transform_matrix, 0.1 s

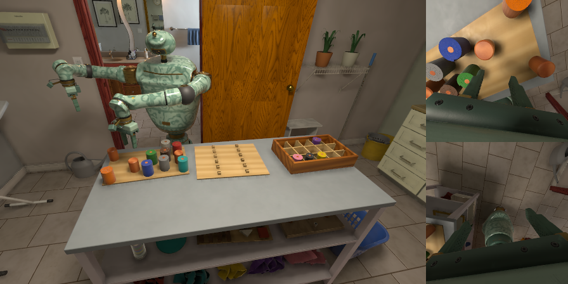R 372 -451 1032, -1 0 -100, -65 -76 1, 110. L 551 1 953, 0 0 -100, -24 -97 0, 50. Base. Camera 1258 582 1492, -83 -19 -53, -24 97 2
right matrix: 0.762 -0.648 -0.013 0.372 -0.648 -0.762 0.001 -0.451 -0.010 0.008 -1.000 1.032; gripper: 0.110
left matrix: 0.971 -0.239 0.004 0.551 -0.239 -0.971 0.003 0.001 0.003 -0.004 -1.000 0.953; gripper: 0.050
base: 0.000 0.000 0.000

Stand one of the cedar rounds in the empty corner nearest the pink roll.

right matrix: 0.762 -0.648 -0.013 0.371 -0.648 -0.762 -0.001 -0.451 -0.009 0.009 -1.000 1.032
left matrix: 0.971 -0.239 0.005 0.551 -0.239 -0.971 0.002 0.002 0.004 -0.003 -1.000 0.954
base: -0.001 -0.031 -0.047
